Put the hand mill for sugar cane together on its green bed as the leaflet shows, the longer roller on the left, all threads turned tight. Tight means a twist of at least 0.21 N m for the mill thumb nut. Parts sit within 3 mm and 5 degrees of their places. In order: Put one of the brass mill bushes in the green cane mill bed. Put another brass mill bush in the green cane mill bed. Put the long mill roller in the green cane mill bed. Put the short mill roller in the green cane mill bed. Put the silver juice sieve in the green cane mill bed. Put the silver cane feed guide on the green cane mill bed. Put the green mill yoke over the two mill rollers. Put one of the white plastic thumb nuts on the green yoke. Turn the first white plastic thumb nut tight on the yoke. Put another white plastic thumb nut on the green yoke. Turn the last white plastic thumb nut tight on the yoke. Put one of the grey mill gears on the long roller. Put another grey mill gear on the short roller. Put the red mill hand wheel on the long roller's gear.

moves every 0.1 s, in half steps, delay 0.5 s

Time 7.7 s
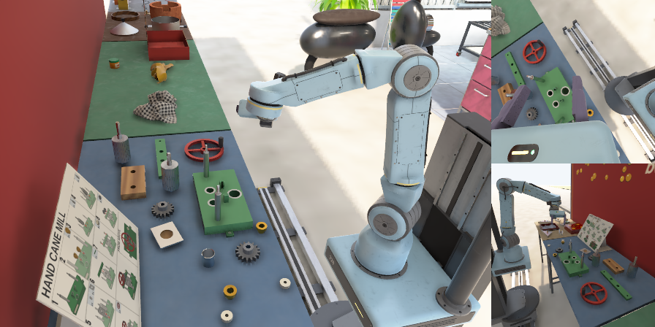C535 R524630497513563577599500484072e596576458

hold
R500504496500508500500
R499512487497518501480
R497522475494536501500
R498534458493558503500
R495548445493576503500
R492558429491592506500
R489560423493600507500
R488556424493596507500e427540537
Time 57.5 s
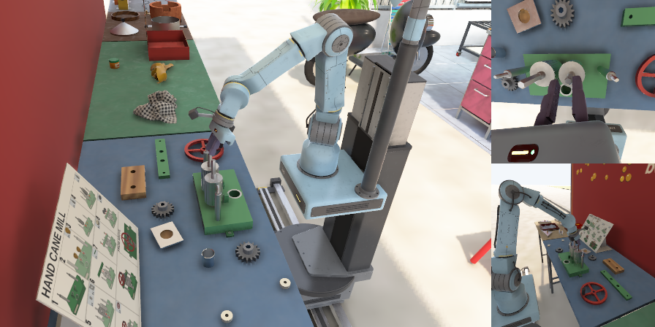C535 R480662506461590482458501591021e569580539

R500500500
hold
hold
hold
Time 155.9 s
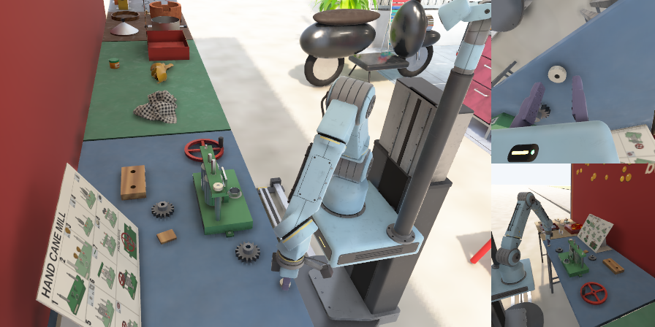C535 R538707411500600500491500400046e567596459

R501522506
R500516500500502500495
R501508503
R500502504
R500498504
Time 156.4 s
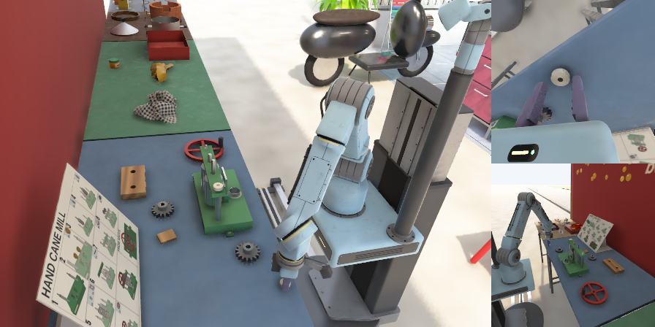C535 R538711413500600500491500400038e566597458

hold
hold
R500500500500498500483
hold
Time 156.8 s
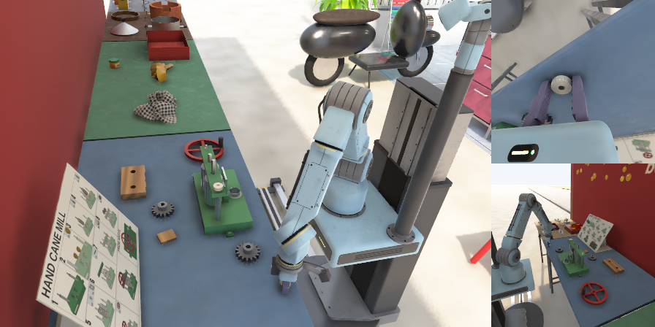C535 R538713414500600500490500401033e566598457

hold
hold
hold
hold
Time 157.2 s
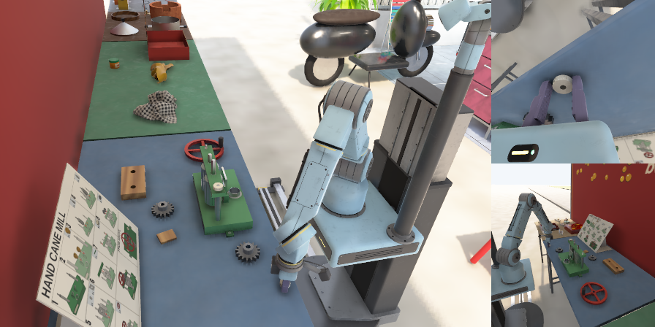C535 R538713414500600500491500400028e565598457

hold
hold
R500494500
R498484503
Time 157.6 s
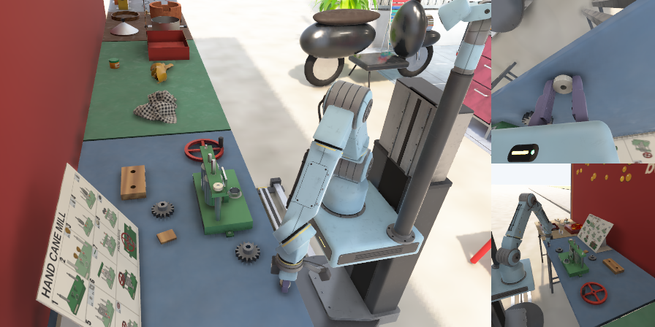C535 R538713414500600500491500400027e565598457

R492470516500496500500
R484460530500492500500
R474452550501486498500
R467448564503482499500
R458446578502478501500
R458450582500476500500
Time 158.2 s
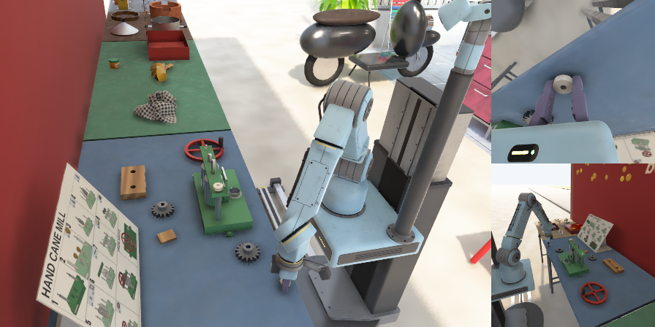C535 R538711414500600500491500400027e566596460

R457452584500476500500
R456450581500476500500
R458450582502476501500
R457450584502476501500
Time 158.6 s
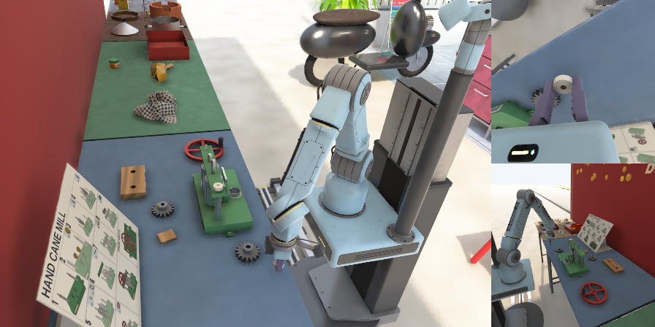C535 R532700426500600500503500400027e565588473

R458450582500476500500
R455450583500476500500
R455450583502476501500
R457450584502476501500
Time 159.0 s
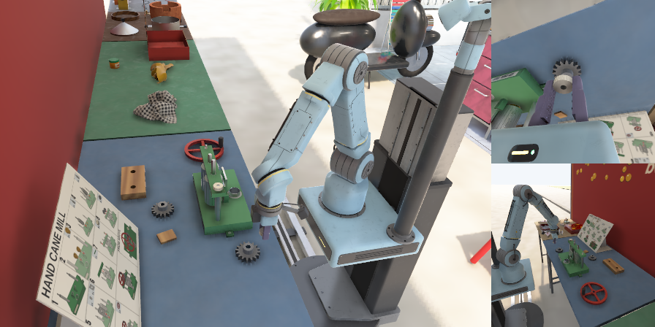C535 R522689444500600499521499402027e566582488

R457450584501476498500
R456450581501476498500
R456452581502476501500
R457456584502476501500
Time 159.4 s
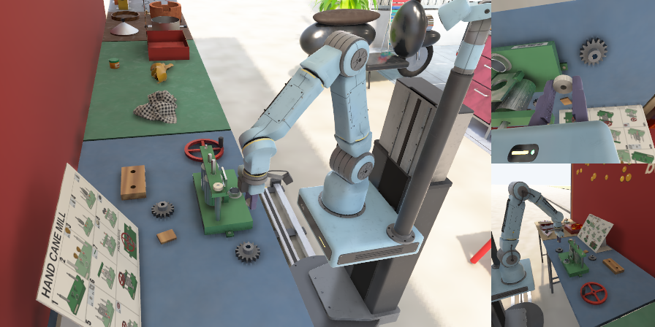C535 R511677464500600499541500409027e570579499

R456470586500476500500
R453484586500474500500
R451498590500472500500
R453510591500474500500
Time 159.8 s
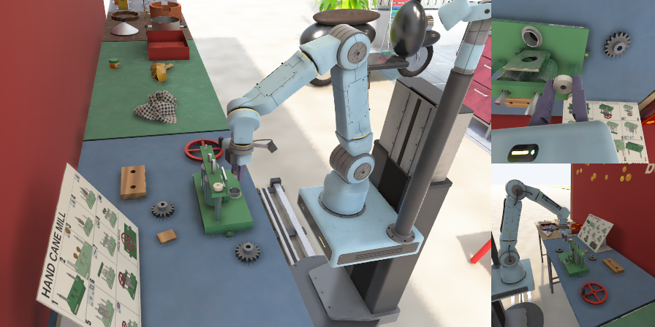C535 R503667480500600500555499416027e571578506

R453520591502474501500
R457524584502476501500
R463526567500480500500
R473526551500486500500
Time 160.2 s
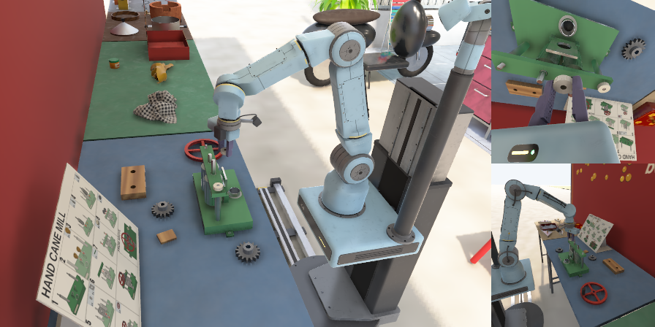C535 R492662501500600499571499430027e567579510

R485522528502492501500
R495516511
R498510503500498500500
hold
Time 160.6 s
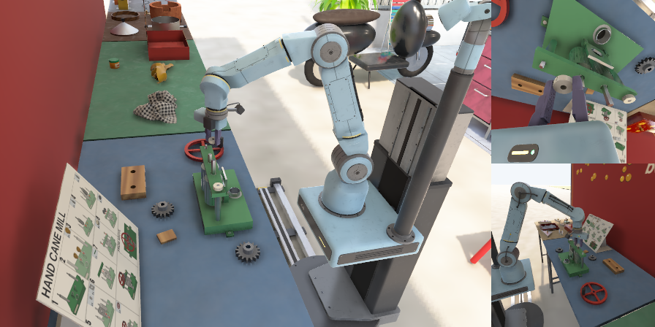C535 R483666517500600500582499442027e557582514

hold
hold
R499500497
R498502496499500502500
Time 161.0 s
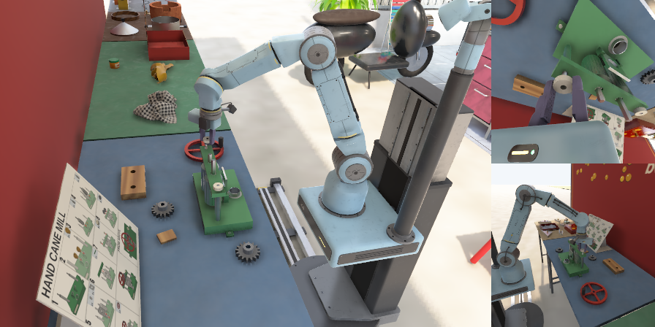C535 R480670522500600500585500447027e554584516

R496504495
R497504498
R497504498
R498504499
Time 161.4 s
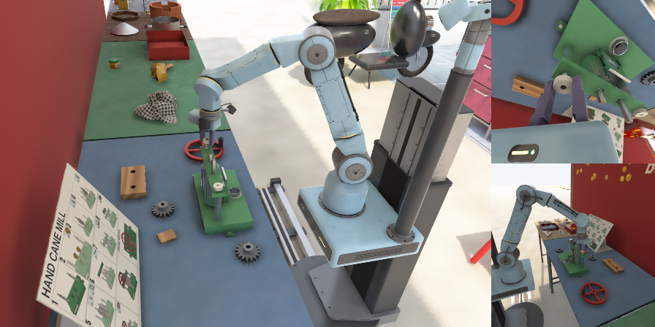C535 R480670522500600499585499447027e554584516

R500506500
R500506500
R500506500
R500506500
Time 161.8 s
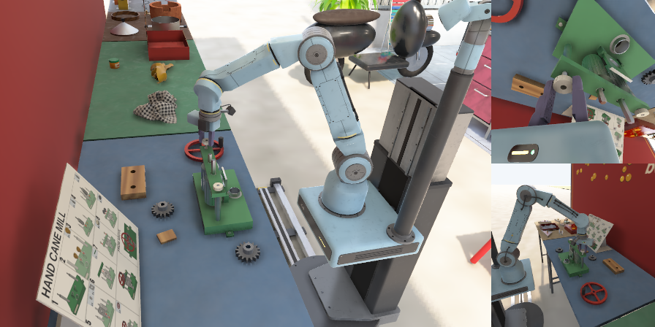C535 R479671522500600499585500447027e553584516

hold
R500502500
hold
hold
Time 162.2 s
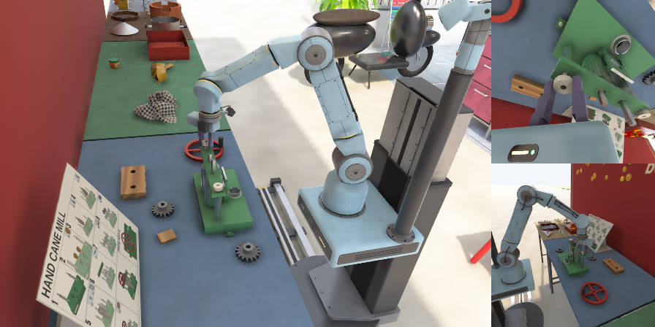C535 R479672522500600499585500447027e552584516

R502504501
R502506501
R500506500
R500506500
hold
R503502499
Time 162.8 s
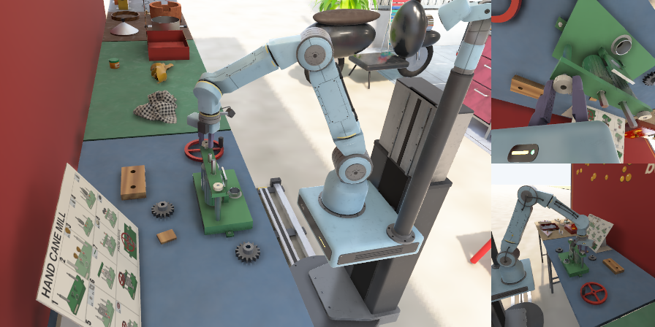C535 R479673522500600499585500447027e552584516

hold
hold
R499502497500524500500
R497502493500552500500
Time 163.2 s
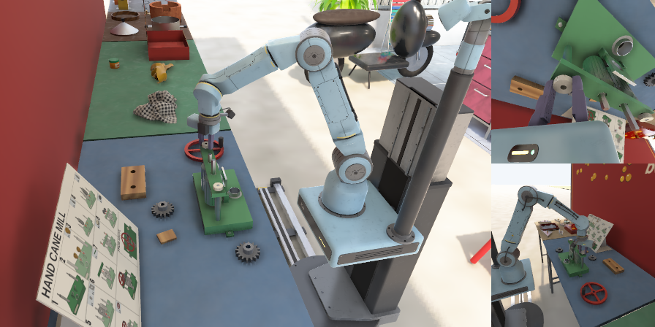C535 R479674522500600499585500447027e552585516

R495502492499580502500
R493502493499598502500
R490502494497608501500
R488502497497612501500
R488502500497614501500e486510465
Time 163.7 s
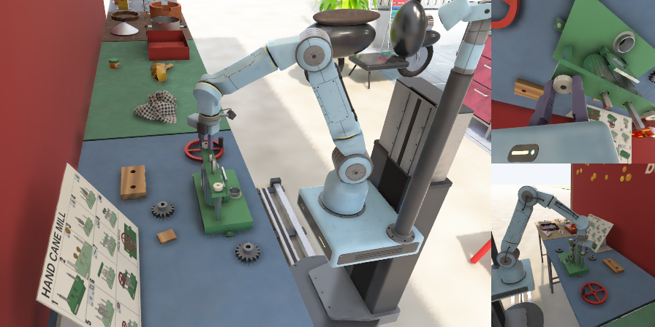C535 R479674521500600499574500433027e551585515

R489502503497614501500
R491502504497616501500
R491502506497616501500
R495502508497618501500
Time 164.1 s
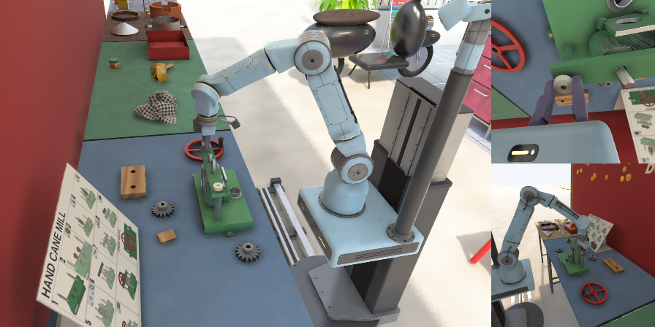C535 R477674520498600500507500400027e550586510

R495502511497618501500
R500502512496620502500
R501502513498620503500
R505502510499620502500
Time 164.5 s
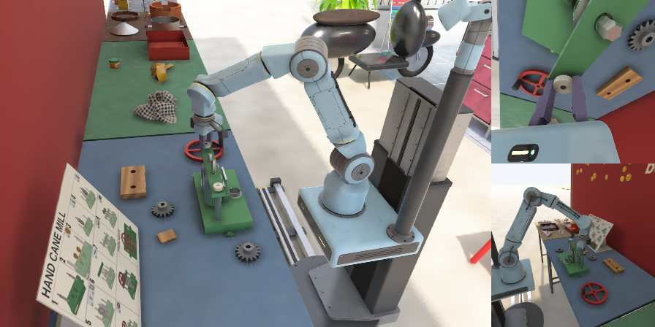C535 R474674522499600502423501437027e547588502

R508502510499620502500
R511500509499618502500
R512500507499616502500e488522452
R514500504499618502500
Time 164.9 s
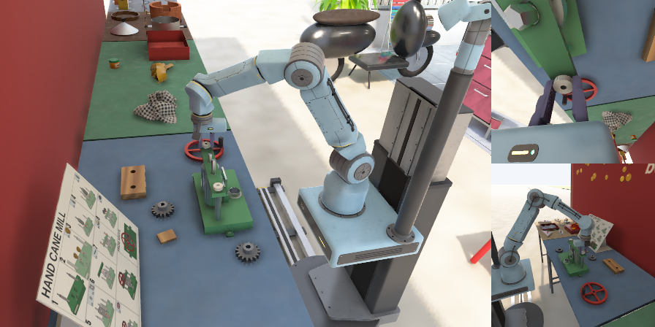C535 R473674524501600501402500519026e543591496

R516500501499620502500
R515500498499620502500
R515500495499618502500
R514500492499618502500
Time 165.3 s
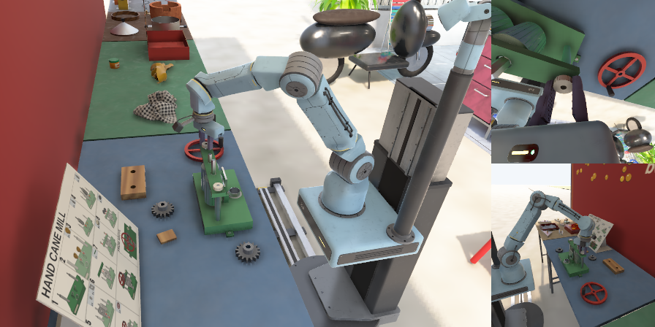C535 R475675527501600501451500587026e541595488

R514500490499618502500
R510500488499604502500
R507500488500580500500e478556453
R505500492497548501500e480550464
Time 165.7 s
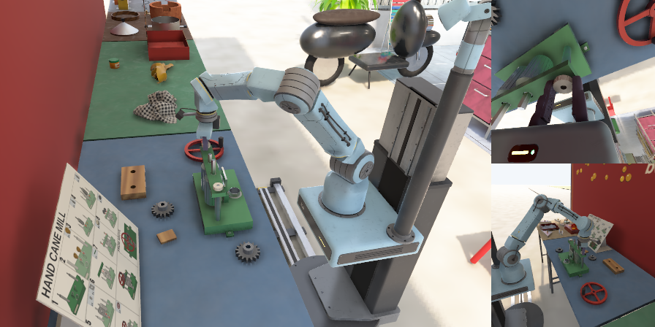C535 R477675527501600500526500596026e538602476

R504500493499520502500
R503500495500506500500
hold
R502500497498500499514
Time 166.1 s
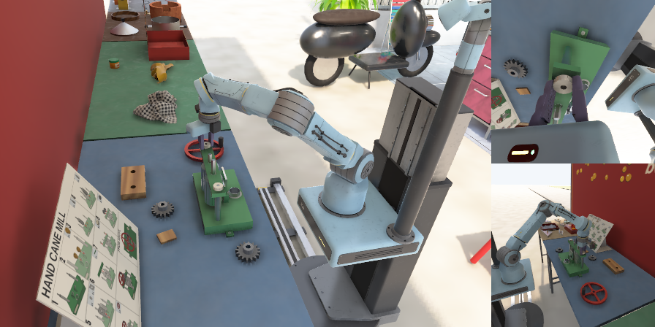C535 R479675526501600500585499552026e533614465

hold
hold
hold
hold
